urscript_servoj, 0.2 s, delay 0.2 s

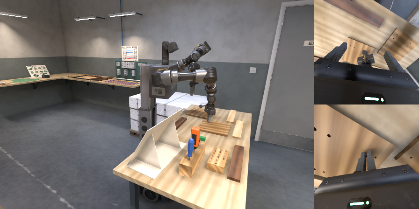R joints 99 -5 -128 95 -51 6 -22, 470 -19 37, 0 0 -100, -51 86 0, 6. L joints 128 -8 -96 119 -60 28 -138, 312 -51 288, 0 0 -100, 0 100 0, 110. Torso joints 740. Base. Camera 471 -1525 636, -29 91 -30, 95 31 1
servoj([1.7241, -0.0791, -2.2275, 1.6551, -0.8929, 0.0982, -0.3831]) # right
rq_move(241) # right
servoj([2.2415, -0.1408, -1.6672, 2.0714, -1.0550, 0.4809, -2.4042]) # left
rq_move(0) # left
set_torso([0.740])
set_base([0.000, 0.000, 0.0000])

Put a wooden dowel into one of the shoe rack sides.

servoj([1.7220, -0.0779, -2.2279, 1.6532, -0.8916, 0.1016, -0.3853]) # right
rq_move(216) # right
servoj([2.2425, -0.1405, -1.6662, 2.0712, -1.0552, 0.4817, -2.4039]) # left
set_base([0.000, 0.000, 0.0001])
